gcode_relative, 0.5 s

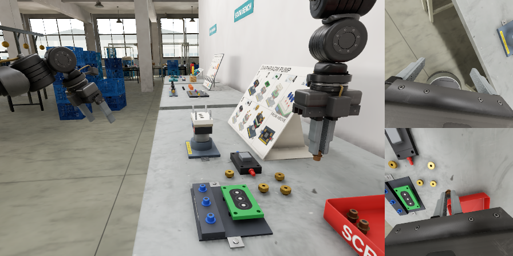R 507 -479 113, 0 0 -100, 64 -77 0, 11. L 426 157 111, 40 -11 -91, -3 -99 11, 110. Base. Camera -7 -512 298, 79 54 -29, 56 -83 -2

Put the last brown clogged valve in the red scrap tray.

T1 G91 G1 X-27.5 Y-91.6 Z-25.9 A0.0 B0.0 C0.0 S0.0
